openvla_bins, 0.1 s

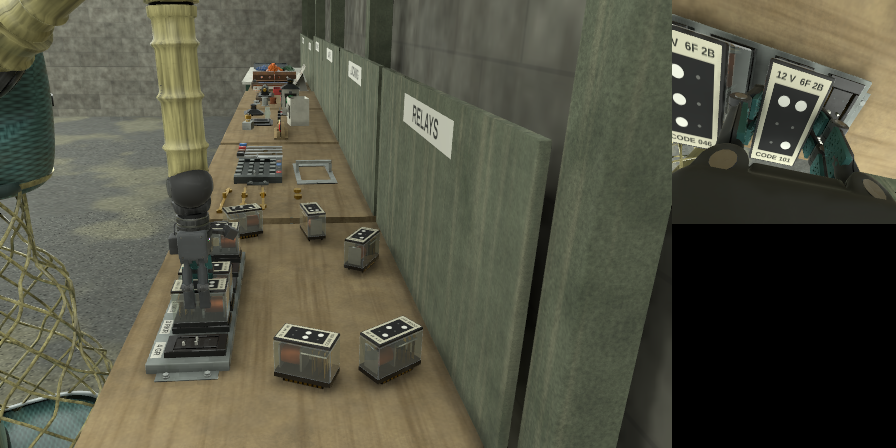R -282 143 1156, 0 94 34, 9 34 -94, 56. Base. Camera 1481, 1 -94 -34

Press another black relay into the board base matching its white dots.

128 128 128 128 128 128 102 128 128 128
